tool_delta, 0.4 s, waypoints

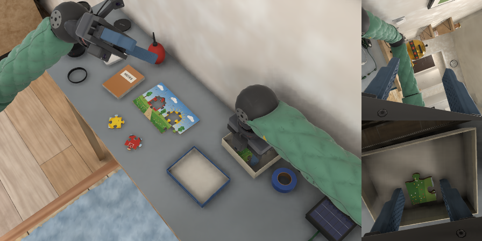R 125 816 423, 0 100 0, 60 0 -80, 50. L -101 483 469, 78 -17 -60, -43 -85 -31, 62. Base. Camera 830, -4 84 54, 100 5 0

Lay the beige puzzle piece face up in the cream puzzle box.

R499499471 L500500500 B500500500
